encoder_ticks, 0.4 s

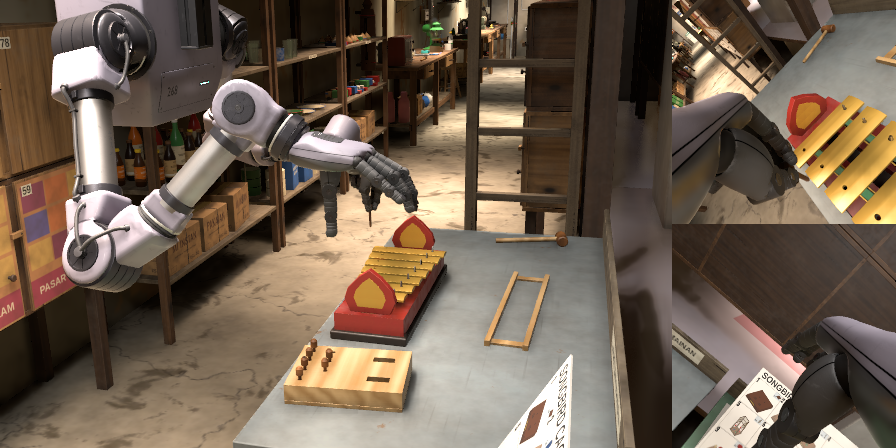R joints 11 27 132 23 -80 11, 522 -326 439, 36 1 -93, 92 14 36, 96, tips 15 -12 123, 26 105 124, 5 106 125, -16 106 122, -40 102 103. L joints -27 35 124 -6 -95 92, 293 481 223, 0 0 -100, -25 -97 0, 4, tips 15 -37 124, 21 -54 125, 5 -58 125, -12 -43 56, -28 -40 51. Torso joints 638. Base. Camera 798 -1297 728, -31 91 -29, 95 31 -3
2171,2359,3546,2315,1134,2174,96,15,-12,123,26,105,124,5,106,125,-16,106,122,-40,102,103,1744,2445,3460,1974,973,3097,4,15,-37,124,21,-54,125,5,-58,125,-12,-43,56,-28,-40,51,638,0,0,2048

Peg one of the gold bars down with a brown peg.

2172,2354,3546,2312,1132,2172,96,15,-12,123,26,105,124,5,106,125,-16,106,122,-40,102,103,1747,2498,3436,2023,970,3156,0,17,-54,118,20,-45,122,5,-49,121,-12,-42,56,-27,-40,51,638,0,0,2048
